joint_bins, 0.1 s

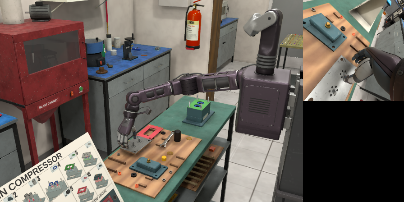R joints 76 5 -89 46 96 -64 -46, 577 40 65, -3 -25 -97, 13 96 -26, 54, tips 13 7 105, 18 73 106, 3 74 105, -11 75 102, -23 77 91. Torso joints 734. Base. Camera -14 1079 775, 39 -83 -39, -91 -42 0

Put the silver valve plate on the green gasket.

127 127 128 126 128 128 127 183 128 128 128 128 128 128 128 128 128 128 128 128 128 128 128 128 128 128 128
